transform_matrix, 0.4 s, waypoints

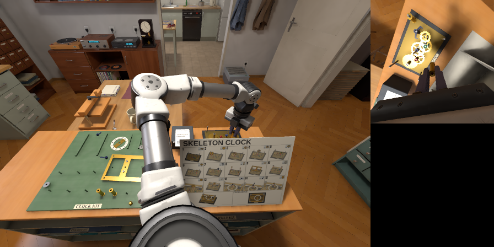R 691 -247 147, 0 1 -100, -72 -69 -1, 14. Base. Camera 251 -2 663, 70 -2 -71, -3 -100 0
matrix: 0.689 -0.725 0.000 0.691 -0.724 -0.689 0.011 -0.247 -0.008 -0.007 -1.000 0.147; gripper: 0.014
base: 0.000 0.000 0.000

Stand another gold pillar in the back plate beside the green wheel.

matrix: 0.696 -0.718 0.008 0.696 -0.718 -0.696 0.011 -0.319 -0.003 -0.014 -1.000 0.138; gripper: 0.000
